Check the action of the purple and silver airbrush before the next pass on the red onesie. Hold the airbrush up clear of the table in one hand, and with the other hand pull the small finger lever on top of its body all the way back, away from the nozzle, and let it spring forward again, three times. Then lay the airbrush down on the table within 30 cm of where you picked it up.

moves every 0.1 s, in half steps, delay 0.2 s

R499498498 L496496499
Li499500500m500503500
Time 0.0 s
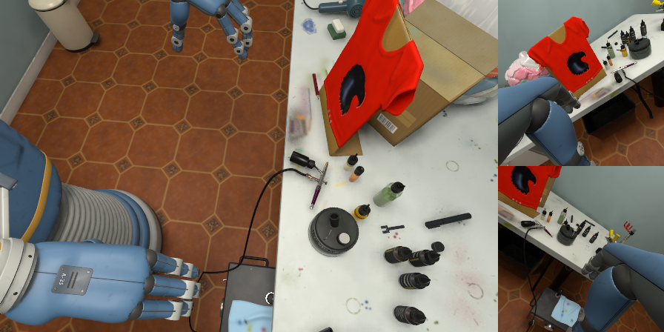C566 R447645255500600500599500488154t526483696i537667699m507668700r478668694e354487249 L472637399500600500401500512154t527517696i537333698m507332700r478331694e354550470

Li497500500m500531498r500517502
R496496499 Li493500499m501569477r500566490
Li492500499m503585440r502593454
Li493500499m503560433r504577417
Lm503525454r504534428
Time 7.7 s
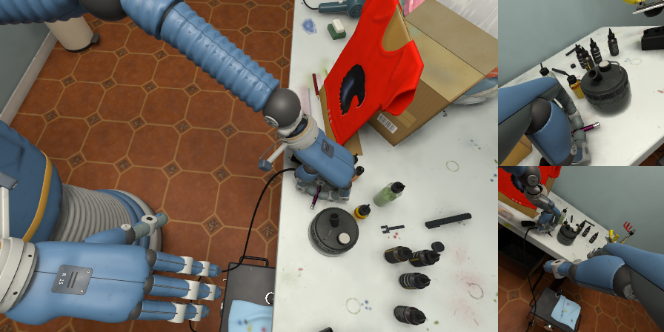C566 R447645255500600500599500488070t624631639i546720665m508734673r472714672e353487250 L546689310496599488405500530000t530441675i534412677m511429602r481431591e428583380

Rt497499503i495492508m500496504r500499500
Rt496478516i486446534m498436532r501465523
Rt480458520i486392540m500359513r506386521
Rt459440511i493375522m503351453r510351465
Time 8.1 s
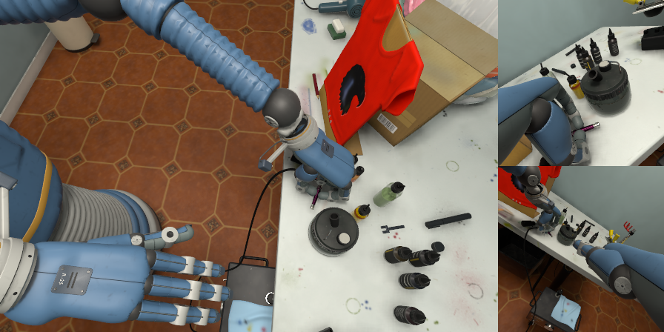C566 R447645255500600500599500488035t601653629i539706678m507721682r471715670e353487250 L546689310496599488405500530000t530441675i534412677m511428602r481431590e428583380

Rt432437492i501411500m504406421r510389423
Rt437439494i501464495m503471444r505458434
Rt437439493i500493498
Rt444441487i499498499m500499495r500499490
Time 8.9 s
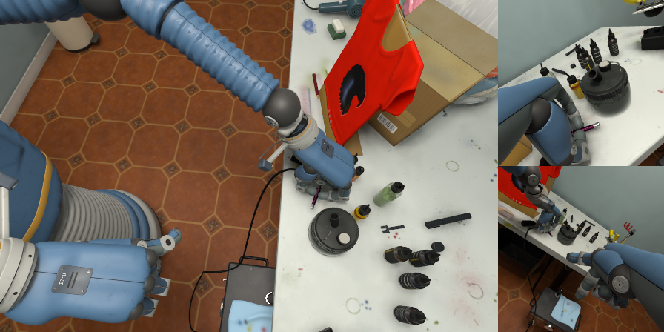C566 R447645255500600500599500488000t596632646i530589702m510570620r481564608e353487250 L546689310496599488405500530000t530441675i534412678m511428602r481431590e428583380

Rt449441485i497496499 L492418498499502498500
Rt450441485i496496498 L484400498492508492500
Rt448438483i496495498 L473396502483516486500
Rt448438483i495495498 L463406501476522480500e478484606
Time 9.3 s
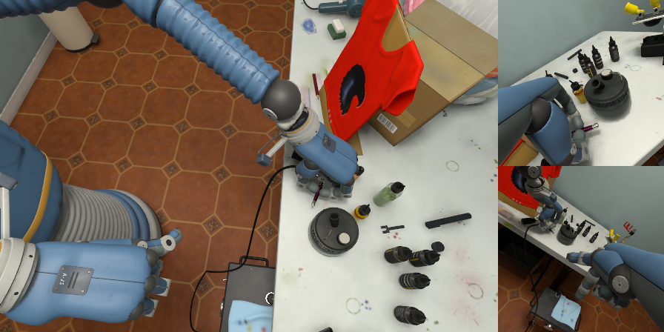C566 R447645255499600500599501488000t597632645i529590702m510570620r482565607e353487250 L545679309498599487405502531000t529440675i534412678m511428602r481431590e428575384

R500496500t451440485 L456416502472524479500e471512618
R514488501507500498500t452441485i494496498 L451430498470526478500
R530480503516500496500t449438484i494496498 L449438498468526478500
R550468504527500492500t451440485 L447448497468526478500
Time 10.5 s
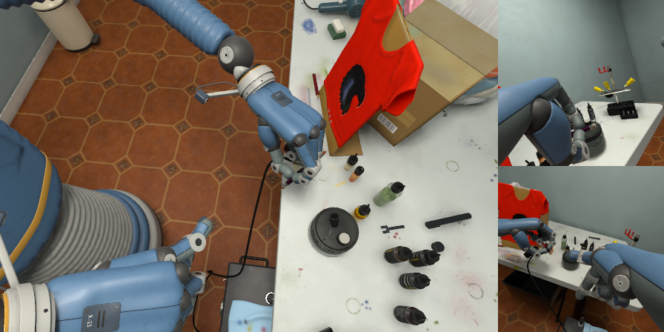C566 R467633261509591540599495489000t603635639i530588701m510570620r482565606e365497191 L523650306520578441436556552000t529440675i533412678m511428602r481431590e407605431

R554472505547500487500t447437486 L453468499466526477500
R552470507548500487500t448438484 L453468499466526477500
R552472507548500487500t448438484 L453468499467526475500
R551472509548500487500t451441486 L453468499469526476500e489578452
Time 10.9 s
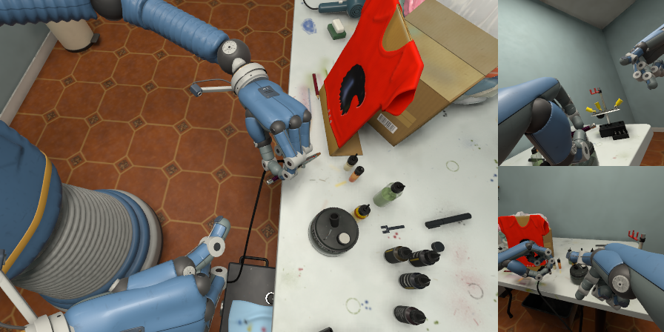C566 R477628264513578561599492488000t598633644i530588701m510570620r482565606e369518164 L515644305520563425453573549000t529441675i533412678m511428602r481431590e399626431

R549474510547500487500t451440485e520690402 L453470497468526478500e499556454
R547476511545500486500t451440486e519686424 L456470495470524478500e507536456
R544478513542500488500t448439488 L456468495472522481500e512524458
R542480514540502489500t445437491i494496498 L458468496476522482500e516516459
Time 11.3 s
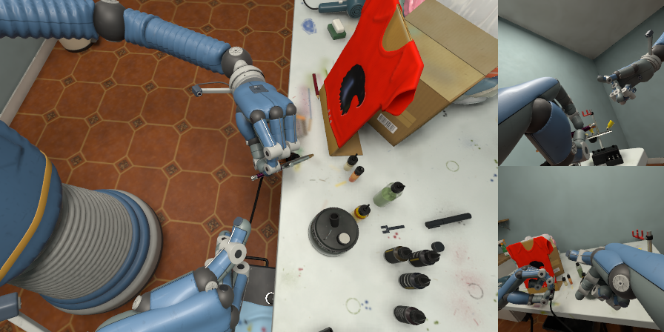C566 R486623267517560578599489487000t603635638i530587701m510570620r482565606e371545147 L508638304517546413471587541000t529441675i533412678m511428602r481431590e396637426

R539482516537502491500t450439486 L458470496478520482500e519508464
R537482517535502490500t448438484e517662488 L460470496480520483500e521502466
R534484521533502490500t448440489 L460470494480518483500e522496468
R533484525531500491500t445436490i495497498 L462470495483516486500e524492471
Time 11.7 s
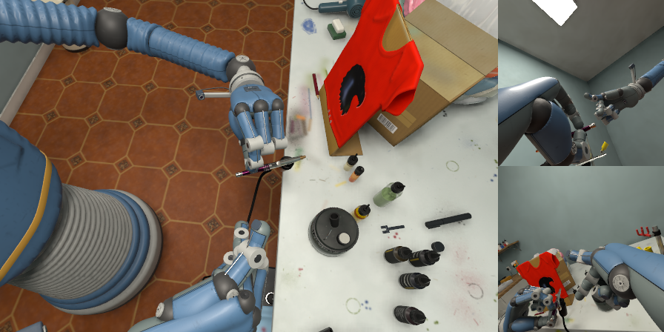C566 R493620269518544588598487486000t603635638i530586701m510570620r482565606e373564142 L501633303512534407483593532000t530441675i533412678m511428602r481431590e397639423

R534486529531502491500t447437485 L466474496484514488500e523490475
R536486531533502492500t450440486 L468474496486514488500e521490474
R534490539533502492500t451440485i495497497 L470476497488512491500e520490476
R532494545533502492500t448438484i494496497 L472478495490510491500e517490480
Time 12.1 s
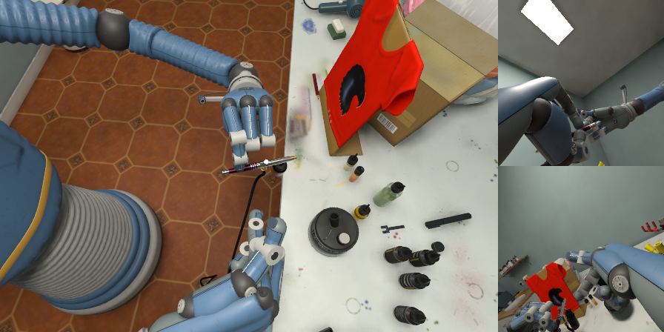C566 R500617274519527594598485484000t598633644i530586701m510570620r482565606e376592143 L494627302505522403495597522000t530441675i533412678m511428602r481431590e399638420

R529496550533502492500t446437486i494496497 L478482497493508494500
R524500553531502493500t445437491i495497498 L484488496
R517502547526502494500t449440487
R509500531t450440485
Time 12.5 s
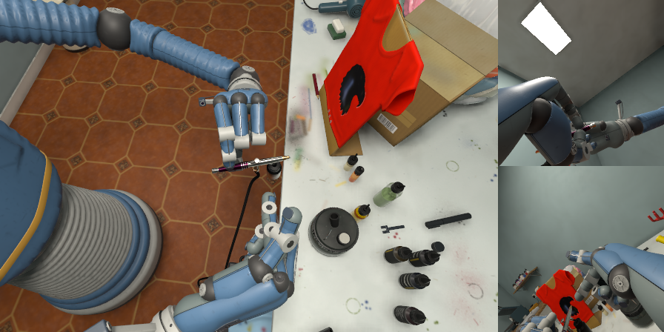C566 R506616282519510598597484482000t598633644i530584700m510570620r482565606e378618153 L491624301502517402499598517000t530441675i533412678m511428602r481431590e400637419

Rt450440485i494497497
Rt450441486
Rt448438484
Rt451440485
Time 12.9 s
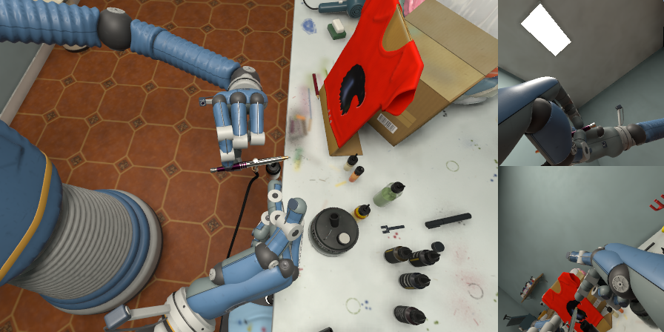C566 R508616286520503598597484480000t598633644i530584700m510570620r482565606e378628160 L490624301501517402500598517000t530441675i533412678m511428602r481431590e400637419

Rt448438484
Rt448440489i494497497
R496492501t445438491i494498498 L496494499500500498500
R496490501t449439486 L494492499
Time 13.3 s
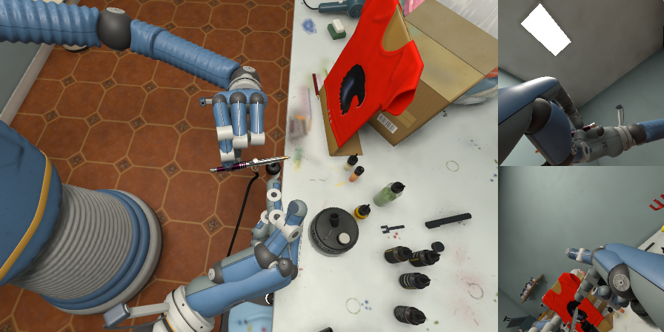C566 R508616286521503598597484480000t599633643i531583700m510570620r482565606e378629160 L490624301501517402500598517000t530441675i533412678m511428602r481431590e400637419

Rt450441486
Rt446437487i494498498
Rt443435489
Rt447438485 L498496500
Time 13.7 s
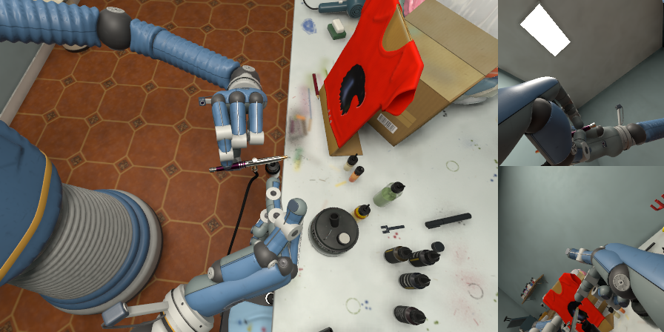C566 R507616287521503598597484480000t600633643i531583700m510570620r482565606e378628160 L490624301501518402500598518000t530441675i533412678m511428602r481431590e400636420

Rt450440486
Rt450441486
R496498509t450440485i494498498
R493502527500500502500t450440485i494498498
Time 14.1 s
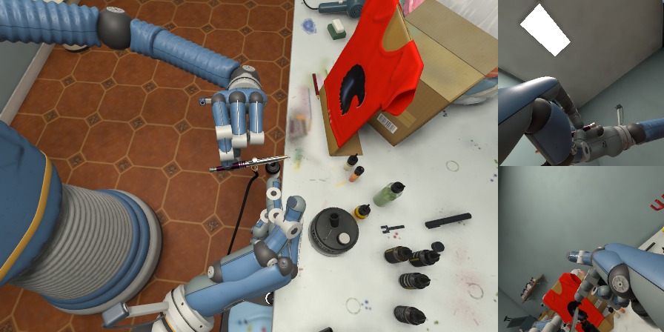C566 R508616287521503598597484480000t598633644i531583700m510570620r482565606e378628160 L490624301501518402500598518000t530441675i533412678m511428602r481431590e400636420

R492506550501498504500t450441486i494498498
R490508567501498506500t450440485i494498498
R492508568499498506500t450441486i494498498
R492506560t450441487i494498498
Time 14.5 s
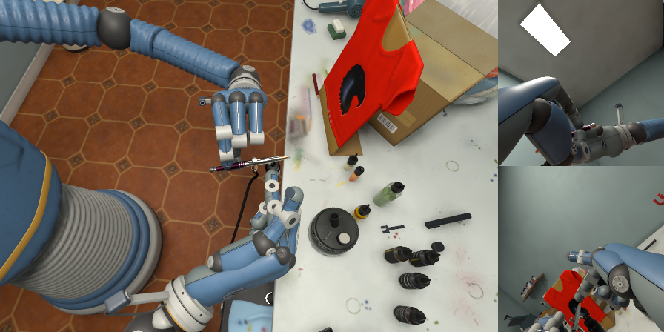C566 R507617292520503598597486481000t598633644i531583700m510570620r482565606e379628161 L490624301501518402500598518000t530441675i533412678m511428602r481431590e400636420

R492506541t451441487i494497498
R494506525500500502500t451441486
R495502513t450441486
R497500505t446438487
